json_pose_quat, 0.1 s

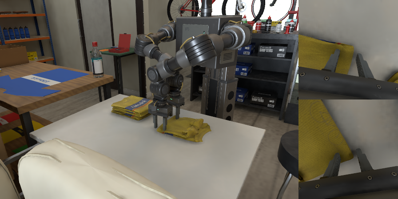R 352 102 20, 0 0 -100, 14 -99 0, 41. L 491 167 21, 0 0 -100, 43 -90 0, 42. Base. Camera 1035 978 560, -48 -80 -37, -85 52 -3
{"right": {"position": [0.352, 0.102, 0.020], "rotation": [0.001, -0.997, -0.071, 0.001], "gripper": 0.041}, "left": {"position": [0.491, 0.167, 0.021], "rotation": [0.002, -0.976, -0.219, -0.001], "gripper": 0.042}, "base": [0.000, 0.000, 0.000]}

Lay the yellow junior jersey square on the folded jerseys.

{"right": {"position": [0.351, 0.106, 0.018], "gripper": 0.026}, "left": {"position": [0.490, 0.171, 0.019], "gripper": 0.027}}
